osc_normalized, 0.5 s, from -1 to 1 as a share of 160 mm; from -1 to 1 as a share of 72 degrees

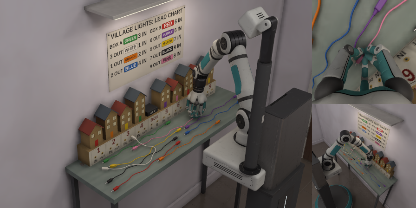R 515 -185 877, 0 12 -99, 95 -32 -4, 8, tips 0 -10 144, 11 -4 144, 5 8 143, -7 15 145, -13 -8 145. Base. Camera -800 1597 2229, 58 -64 -50, -74 -67 1

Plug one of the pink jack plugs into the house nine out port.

[-0.003, -0.012, 0.076, 0.000, 0.000, 0.000, 0.79, 0.000, -0.068, 0.033, 0.096, -0.031, 0.057, 0.051, 0.073, 0.049, -0.059, 0.052, 0.049, -0.087, -0.014, 0.057, 0.000, 0.000, 0.000]
